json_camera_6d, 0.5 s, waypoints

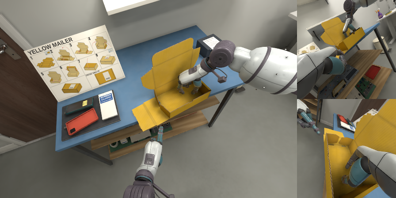R 204 -38 741, 17 56 81, -97 -6 24, 15, tips 21 33 153, 23 83 155, 9 54 93. L 41 229 658, 17 15 97, -8 99 -14, 0, tips 37 -102 107, 33 -152 142, 8 -54 93. Base. Camera 1426, -12 -54 -83
{"right": {"position": [0.204, -0.038, 0.741], "rotation": [-0.176, 0.830, -0.530, -0.970, -0.056, 0.236], "gripper": 0.015, "thumb": [0.021, 0.033, 0.153], "index": [0.023, 0.083, 0.155], "middle": [0.009, 0.054, 0.093]}, "left": {"position": [0.041, 0.229, 0.658], "rotation": [0.982, 0.057, -0.183, -0.082, 0.987, -0.136], "gripper": 0.000, "thumb": [0.037, -0.102, 0.107], "index": [0.033, -0.152, 0.142], "middle": [0.008, -0.054, 0.093]}, "base": [0.000, 0.000, 0.000]}

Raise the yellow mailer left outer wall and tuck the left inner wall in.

{"right": {"position": [0.207, -0.029, 0.755], "rotation": [-0.177, 0.829, -0.530, -0.965, -0.039, 0.260], "gripper": 0.026, "thumb": [0.022, 0.034, 0.153], "index": [0.020, 0.104, 0.157], "middle": [0.009, 0.054, 0.093]}, "left": {"position": [0.029, 0.209, 0.695], "rotation": [0.981, 0.055, -0.184, -0.082, 0.987, -0.140], "gripper": 0.000, "thumb": [0.037, -0.102, 0.107], "index": [0.033, -0.152, 0.142], "middle": [0.008, -0.054, 0.093]}, "base": [0.000, 0.000, 0.000]}
